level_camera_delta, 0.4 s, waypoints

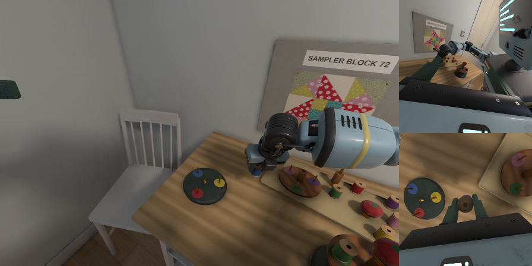R 195 421 418, -1 94 35, 100 1 2, 32. L -216 60 133, 98 7 16, 17 -12 -98, 110. Base. Camera 1338, 0 55 83, 100 0 0

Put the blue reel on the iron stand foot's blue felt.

R357503549500466500494 L500500500 B500500500
